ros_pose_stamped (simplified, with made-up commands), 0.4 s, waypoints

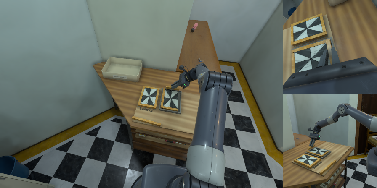R 706 45 77, 4 63 -78, 100 -6 1, 14. Base. Camera 19 166 750, 65 11 -76, 16 -99 0
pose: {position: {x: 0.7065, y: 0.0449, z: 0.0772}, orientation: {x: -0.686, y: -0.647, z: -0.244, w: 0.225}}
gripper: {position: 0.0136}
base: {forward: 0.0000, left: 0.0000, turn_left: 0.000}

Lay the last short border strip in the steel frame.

pose: {position: {x: 0.7073, y: 0.0461, z: 0.0652}, orientation: {x: -0.684, y: -0.650, z: -0.243, w: 0.227}}
gripper: {position: 0.0067}
base: {forward: 0.0001, left: 0.0001, turn_left: 0.000}
